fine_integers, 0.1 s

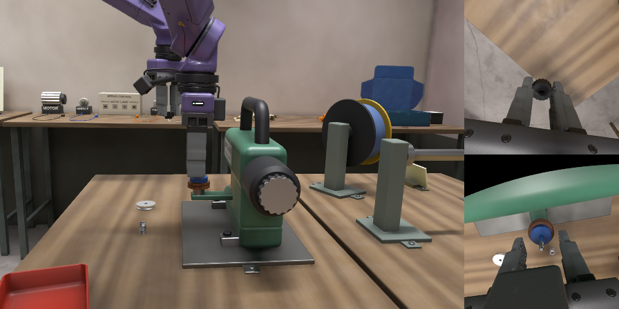R 544 -77 114, -1 0 -100, -38 -93 0, 46. L 623 258 176, 0 0 -100, -98 -21 0, 25. Base. Camera 273 -668 262, 49 85 -19, 87 -49 3
54417,-7655,11418,-30826,6049,126,4584,62312,25786,17599,-24416,19759,45,2527,0,0,0

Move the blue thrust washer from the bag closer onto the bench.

54968,-7860,10233,-30834,6045,60,4584,62282,25821,17626,-24419,19759,49,0,4,0,-1
